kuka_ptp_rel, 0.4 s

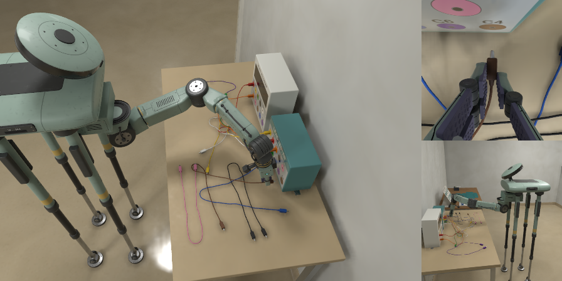R joints -19 105 95 84 -93 -81 -65, 814 -229 62, 24 0 -97, 0 -100 0, 12. Torso joints 603. Base. Camera 477 -896 1175, 9 63 -77, 99 -14 0

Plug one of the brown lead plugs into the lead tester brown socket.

PTP_REL {A1 0.59, A2 -0.44, A3 0.19, A4 -1.76, A5 0.20, A6 0.03, A7 1.17}
GRIP(0.0)
